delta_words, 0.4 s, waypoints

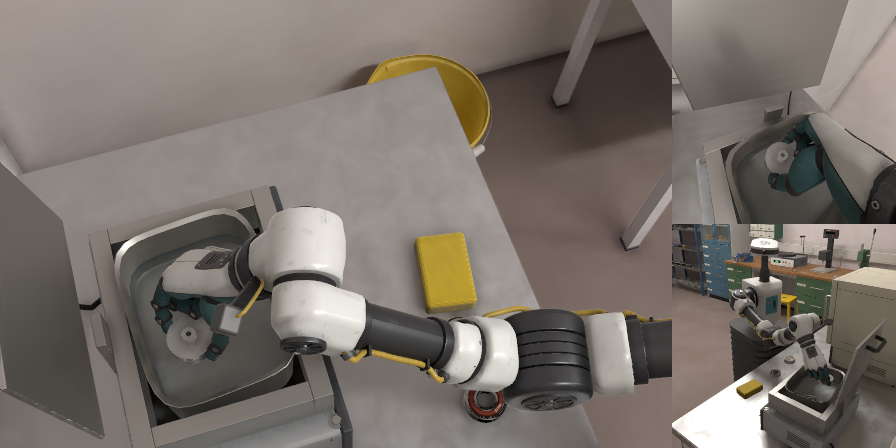R -174 993 360, -20 92 -34, -85 0 52, 28, tips 15 15 125, 15 74 126, 6 44 67, -10 40 59, -21 40 54. Camera 1184, -1 89 45, 100 1 0

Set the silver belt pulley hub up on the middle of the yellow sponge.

R right 58 up 46 away 51 ccw 14 close 15t502522496i502479495m500501496r500501497l500501498
